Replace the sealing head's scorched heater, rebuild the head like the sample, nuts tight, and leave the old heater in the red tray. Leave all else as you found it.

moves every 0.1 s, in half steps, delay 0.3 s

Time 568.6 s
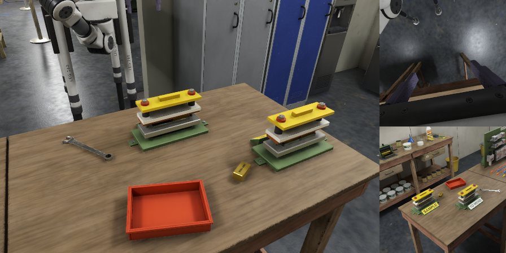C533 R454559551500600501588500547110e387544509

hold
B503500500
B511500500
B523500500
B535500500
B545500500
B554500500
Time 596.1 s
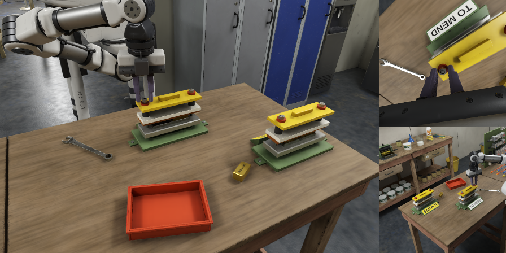C533 R470590420500600500600500502022e386554445

R500502500501616498500e500502500
R500500500501616498500e499506497
R500498500500614500500e500500500
R500500500500614500500e500498500
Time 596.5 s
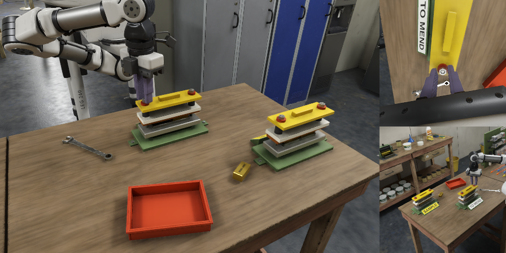C533 R470589420500600500569500427022e386554445

R500500500498616499500e499504497
R500500500498616499500e499506497
R500500500500616500500e500500500
R500500500501616498500e501496503
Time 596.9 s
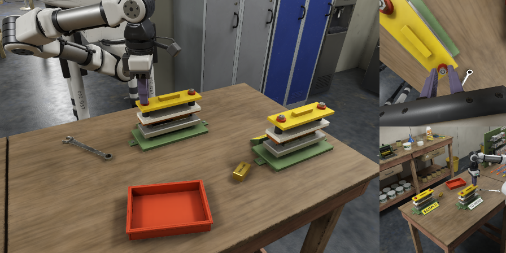C533 R470589420500600500493500400022e386554445

R500500500501616498500e500500500
R500500500500608500500e500500500
R500500500500570500500e501500498
R500500500500528500500
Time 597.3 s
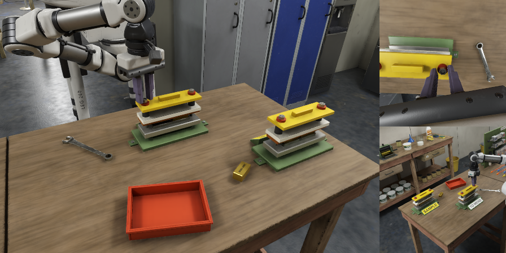C533 R470589420500600500421500438022e386554445

hold
hold
R500500500500500500487
hold
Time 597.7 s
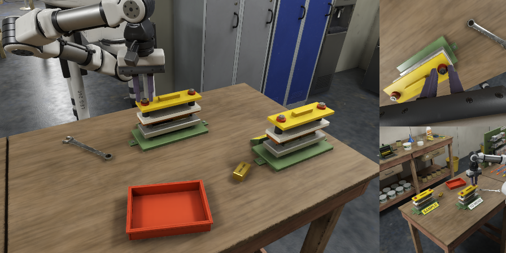C533 R470589420500600500401500486022e386555445

hold
hold
R500500500500492500500
R500500500500454500500
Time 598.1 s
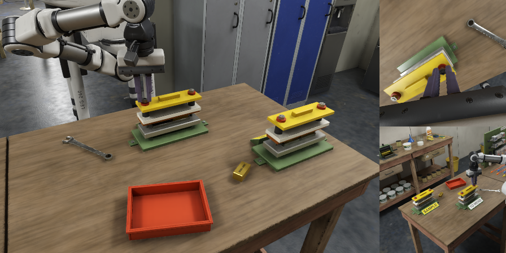C533 R470589420500600500401500486013e386554445

R500500500499412502500
R500500500499388502500
R500500500500384500500e505530480
R500500500500386500500e498504499
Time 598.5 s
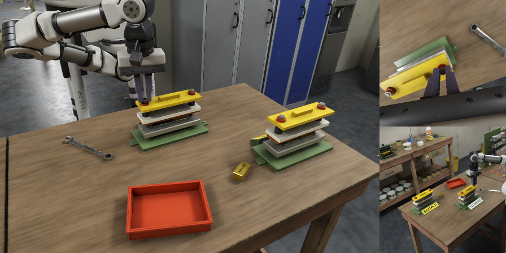C533 R470589420500600500406500465013e386556443

R500500500500386500500e500502500
R500500500500384500500e502506497
R500500500499384502500e499498502
R500500500499384502500e500492504
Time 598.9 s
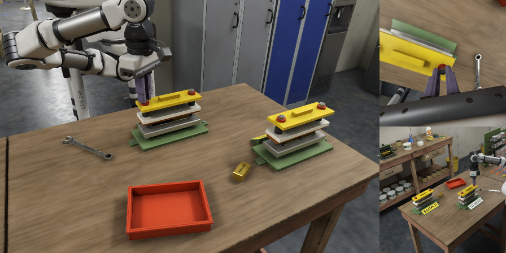C533 R470589420500600500462500408013e387563439

R500500500501386503500e501502498
R500500500502386501500e501502498
R500500500502384501500e499498502
R500500500499384502500e499498502
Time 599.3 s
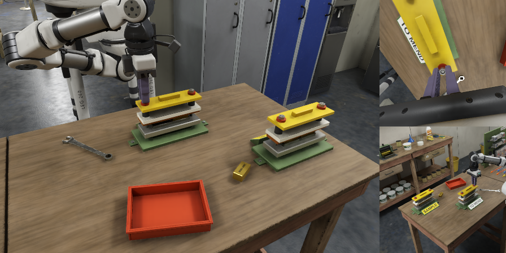C533 R470589420500600500543500410013e387563439

R500500500499384502500e500500500
R500498500499384502500e501500498
R500498500502384501500e501500498
R500496500501386503500e501500498
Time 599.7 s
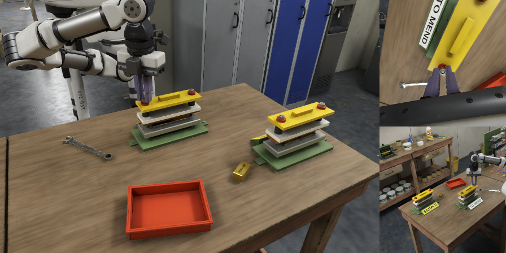C533 R470589420500600500596500471013e387563439

R500494500499392502500e504502498
R500494500500430500500
R500494500500472500500
hold
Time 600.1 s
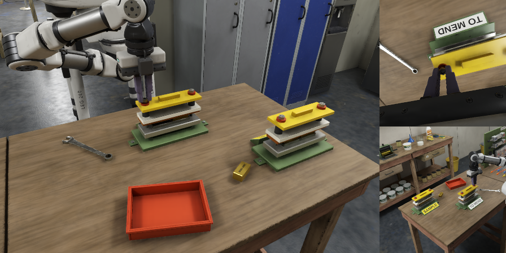C533 R470589420500600500586500550013e388563439

hold
R500494500500472500500e503504495
R500494500500444500500
R500494500500432500500e501500498
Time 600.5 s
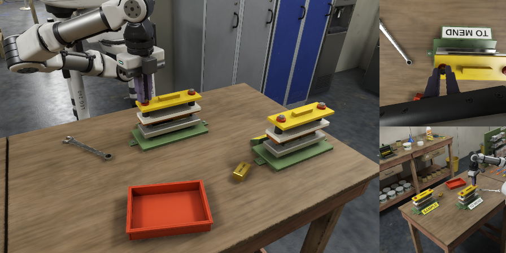C533 R470589420500600500574500568013e388564438

R500494500500436500500
R500494500497458501500e502496501
hold
hold
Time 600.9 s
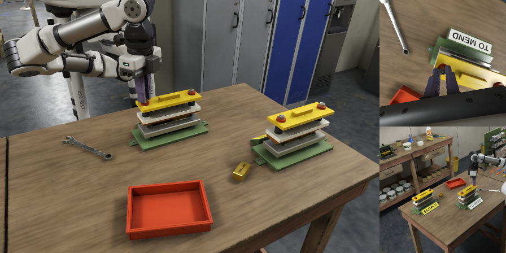C533 R470589420500600501544499590013e388566437

hold
R500500500500500500500
hold
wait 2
R500500500500500500510
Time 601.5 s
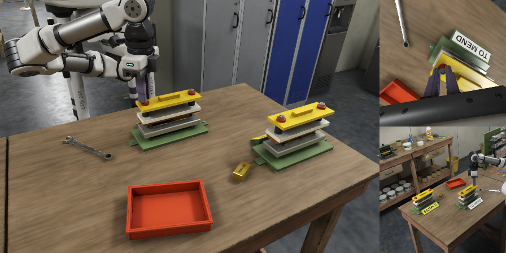C533 R470589420500600500531500595013e389566437

R500500500500500500509
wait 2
R500500500500514500500
R500498500500550500500
R500498500501582498500
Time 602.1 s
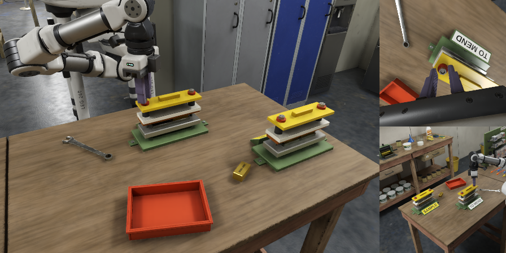C533 R470589420500600500531500595023e389566436

R500498500501596498500e488450535
R500502500500596500500
R500502500500596500500
R500502500498582499500e496490510
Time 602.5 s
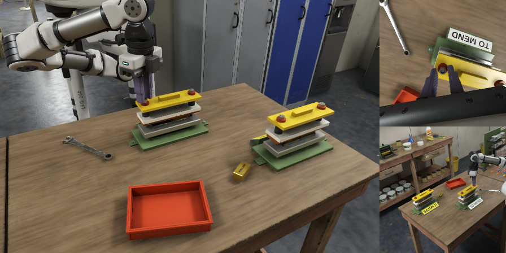C533 R470589420500600500560500580022e388562439

R500500500498548499500
hold
hold
R500500500500498500487
